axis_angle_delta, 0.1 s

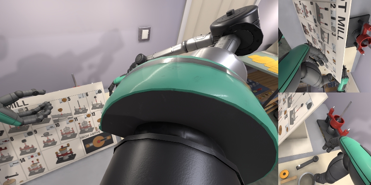R 265 -533 138, -2 21 -98, 100 6 0, 70, tips 15 4 125, 23 89 125, 6 89 125, -10 40 66, -21 39 60. L 419 -286 284, -27 -95 -17, 1 -18 98, 30, tips 15 -24 124, 21 -69 126, 4 -69 125, -12 -70 122, -28 -72 109. Base. Head -73 38. Camera 44 -83 565, 20 -76 -62, -96 -29 4

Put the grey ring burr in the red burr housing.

right position: -3.5 0.0 -4.0; rotation: 0.45 0.89 -0.06 0.1; gripper: 7.0; thumb: 0.0 0.0 0.0; index: 0.0 0.1 -0.1; ring: 0.0 0.0 0.0; little: 0.0 0.0 0.0
left position: 0.0 0.0 0.0; gripper: 3.0; thumb: 0.0 0.0 0.0; index: 0.0 0.1 0.0; middle: 0.0 0.0 0.0; little: 0.0 0.0 0.0
base: 0.0 0.0 0.0
